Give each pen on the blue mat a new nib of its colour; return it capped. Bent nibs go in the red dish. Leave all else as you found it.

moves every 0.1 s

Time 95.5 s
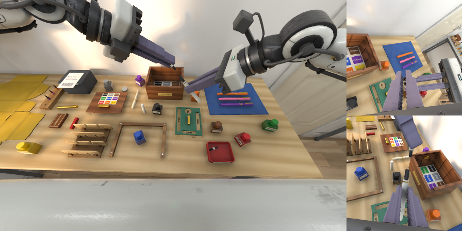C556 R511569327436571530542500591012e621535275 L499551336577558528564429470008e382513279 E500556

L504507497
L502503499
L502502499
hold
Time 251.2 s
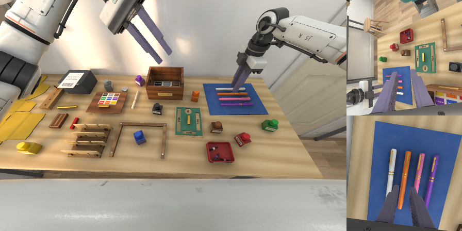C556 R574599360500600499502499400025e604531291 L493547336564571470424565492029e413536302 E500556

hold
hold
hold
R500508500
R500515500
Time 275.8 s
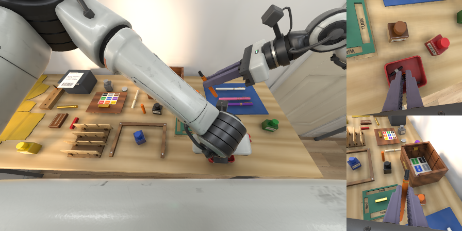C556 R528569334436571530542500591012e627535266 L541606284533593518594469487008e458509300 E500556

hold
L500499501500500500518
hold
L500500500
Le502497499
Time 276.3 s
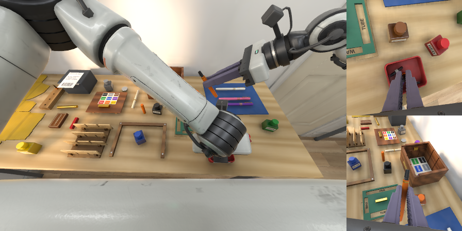C556 R528569333436571530542500591012e627535266 L541606284533593518594469487011e458509300 E500556

hold
hold
L500495500
L500486500
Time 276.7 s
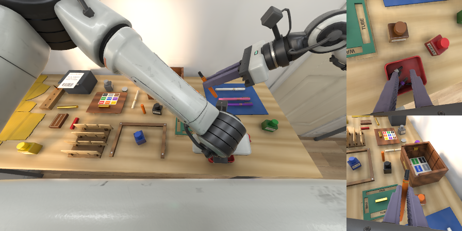C556 R528570334436571530542500591012e627535265 L541606284533593518594469487026e458508299 E500556

L500476500
L500468500
L498460501
L494454503
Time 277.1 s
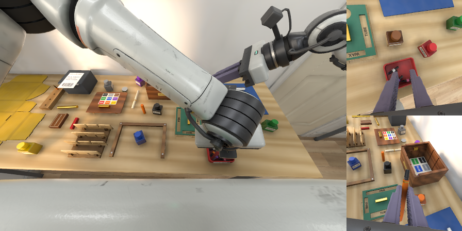C556 R528569333436571530542500591012e627535265 L540592284533593518594469487026e453501298 E500556

L484457510501500501500e473478493
L469467519502499502500
L458480525502498502500
L453491528502498502500
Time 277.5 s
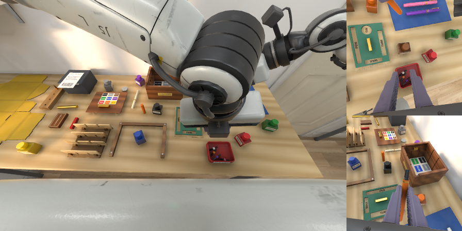C556 R528569334436571530542500591012e627535266 L528577292531593521595471488026e437494296 E500556

L452497529503498503500
L452500528503498503500
L452500528503498503500
L451500529503498503500e455505487
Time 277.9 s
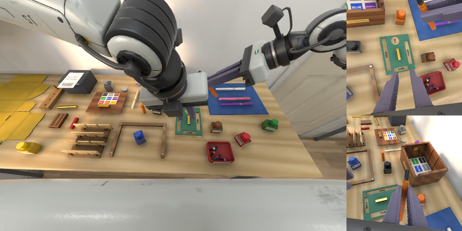C556 R528569334436571530542500591012e627535265 L507576304528593525596474489026e416496293 E500556

L451500528503498503500e457506484
L451500527503498503500e458508482
L451500526503498503500e460510480
L450500526503498503500e462511478
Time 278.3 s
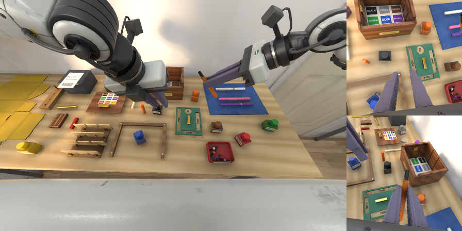C556 R528569334436571530542500591012e627535265 L488576315524592529597478491026e397500285 E500556

L450500525503498503500e464513477
L450500525503497503500e467513476
L449500525503497503500e470514475
L449500525503498503500e474513475
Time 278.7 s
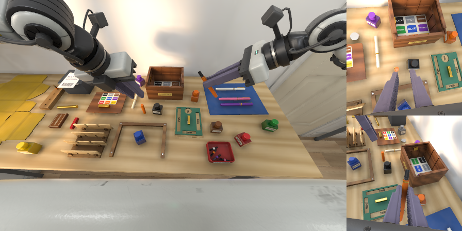C556 R528569333436571530542500591012e627535265 L464576327519592535598482493026e382506274 E500556

L450500524503498503500
L450499524503498503500
L449500523503498503500
L448500522503498502500
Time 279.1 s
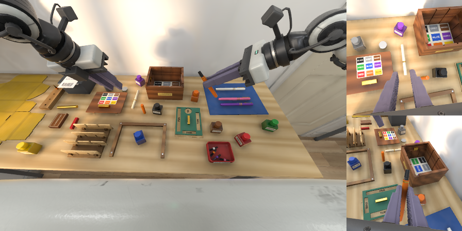C556 R528569333436571530542500591012e627535265 L441576337515591539599486495026e372513264 E500556

L448500521504497502500
L448499521504497503500e489510481
L448499521503498503500e492506484
L448499521503498503500
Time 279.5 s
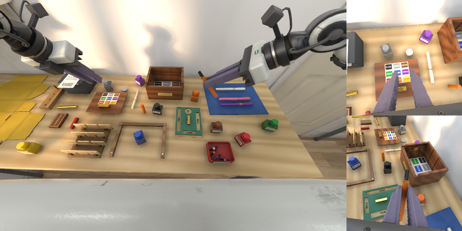C556 R528569334436571530542500591012e627535266 L421576345512589543599488497026e367518256 E500556

L447499520503498503500
L447499519504498503500
L448499519504497503500
L447499518503497503500
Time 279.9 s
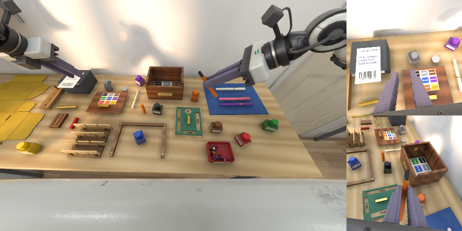C556 R528569334436571530542500591012e627535266 L395576355506587548600493500026e365521252 E500556

L447500517503498503500
L447500516504498503500e499501497
L446499515504497503500e500500500
L446498515504497502500e501500504
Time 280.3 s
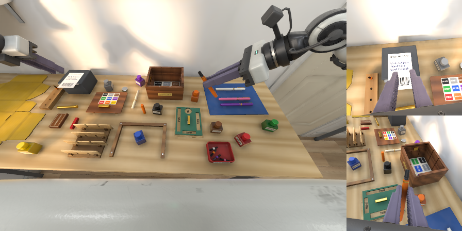C556 R528569334436571530542500591012e627535266 L372576362502585552600496503026e365522252 E500556

L446501515503498503500e503500508
L446503516503498503500e505501513
L454513513503498503500e505503513
L467529510503498502500
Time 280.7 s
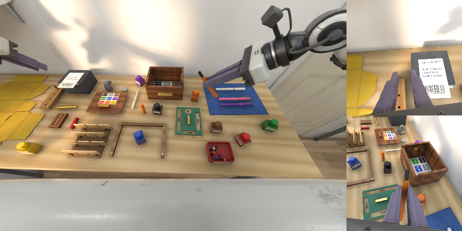C556 R528569333436571530542500591012e627535266 L349578368498583556600499506026e367523257 E500556

L480536506
L492533502
L499522500
hold
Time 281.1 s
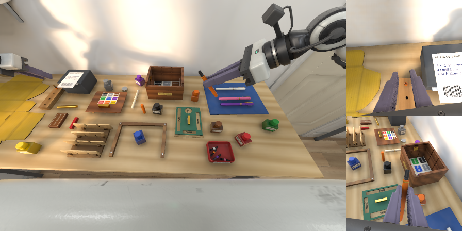C556 R528569333436571530542500591012e627535266 L344590370496582557600500507026e368526259 E500556

L500502500
hold
hold
L499509500
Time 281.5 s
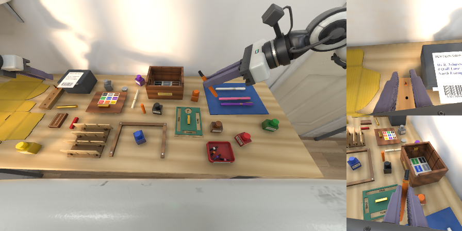C556 R528569334436571530542500591012e627535266 L344591370496582557600500507026e368527259 E500556

L499517499
L499522499
L500521500
L500520500
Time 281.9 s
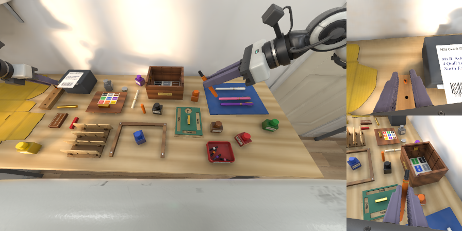C556 R528569333436571530542500591012e627535266 L344601370496582557600500507026e368529260 E500556

L500517500
L500510500
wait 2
L500500500500500500474
hold
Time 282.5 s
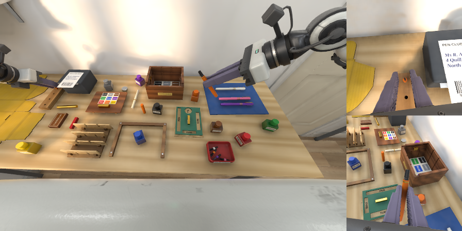C556 R528569334436571530542500591012e627535266 L344604370496582557600500507026e368531261 E500556

hold
hold
hold
hold
R499500499 L500498500
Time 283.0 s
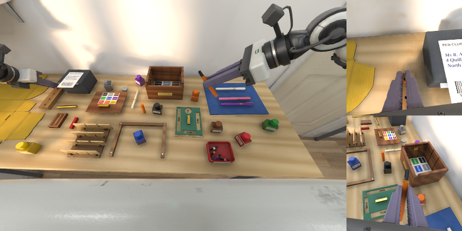C556 R528569334436571530542500591012e627535266 L344604370496582557600500507008e368531261 E500556

R492500497 L500492500
R483499493 L500484500
R473499489 L500474500
R468499487 L501465500
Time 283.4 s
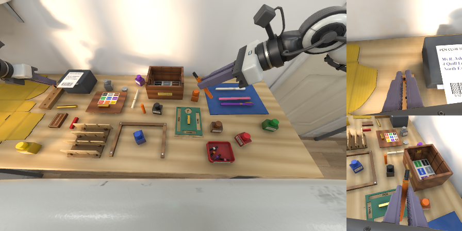C556 R523568331436571530542500591012e625534269 L344599370496582557600500507008e368529260 E500556

R471500488e490496516 L504456499
R479500492500500501500 L510453497500501499500
R490500496 L524458495499503496500
R497500498 L538467493498504494500
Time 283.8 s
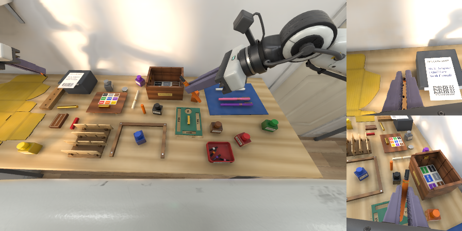C556 R511569327436571530542500591012e621534275 L349579368499582557600497505008e367524257 E500556

L548476491498504493500
L552483489499505492500
L554488489499505492500e497498490
L554491489498505491500e499495494
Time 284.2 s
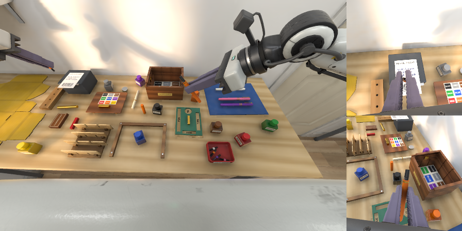C556 R511569327436570530542500591012e621534274 L368571365510582556599488500008e365523252 E500556

L555491489498506491500
L555490489498506491500
L554490488498505491500
L554490488498505491500
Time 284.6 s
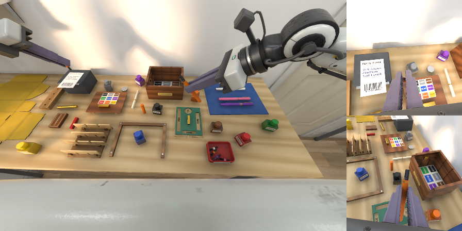C556 R511569327436570530542500591012e621534275 L395566359526582552596474492008e365522251 E500556

L554491489498506492500
L554490489498506492500
L554490489499505491500
L554489488499505491500e503493506
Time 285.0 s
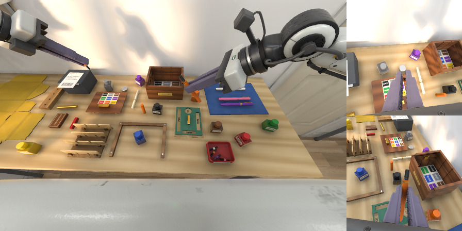C556 R511569327436571530542500591012e621534274 L418562354540579547592463485008e366521253 E500556

L554489488498505491500
L554489488498505492500
L554490489499505492500
L554489489499506491500
